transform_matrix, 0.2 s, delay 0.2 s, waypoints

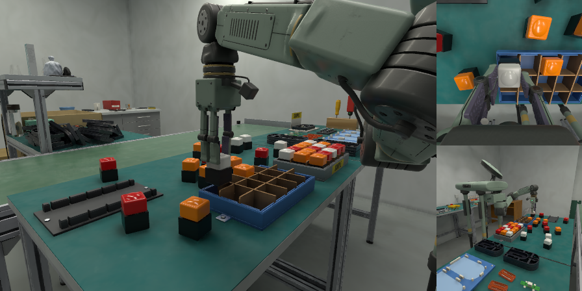R 495 246 120, 1 0 -100, 2 -100 0, 38. Base. Camera 158 624 241, 65 -73 -21, -74 -67 0
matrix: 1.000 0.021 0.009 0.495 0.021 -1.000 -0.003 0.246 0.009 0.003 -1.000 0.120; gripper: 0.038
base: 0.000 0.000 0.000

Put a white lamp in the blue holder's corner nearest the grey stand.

matrix: 1.000 0.022 0.009 0.495 0.022 -1.000 -0.003 0.246 0.009 0.003 -1.000 0.085; gripper: 0.000
